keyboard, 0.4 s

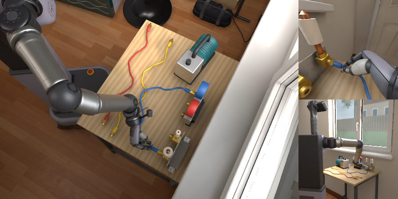R -22 1045 181, 67 67 -34, -49 5 -87, 0, tips 13 31 106, 13 47 107, 6 38 53, -8 36 47. Base. Camera 1101, -2 94 34, 100 2 0

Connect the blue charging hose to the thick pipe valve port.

> a11 f1 w4 thumb -1 -6 6 index -2 6 7
